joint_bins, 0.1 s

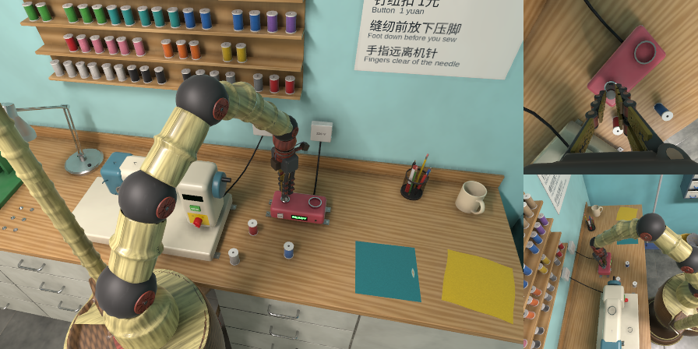R joints -21 34 13 90 0 43 -159, 621 227 123, -1 -1 -100, 0 -100 1, 19. Torso joints 305. Camera 101 -514 1126, 35 61 -71, 84 -54 -5

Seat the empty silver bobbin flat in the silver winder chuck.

128 129 128 127 128 127 127 26 128
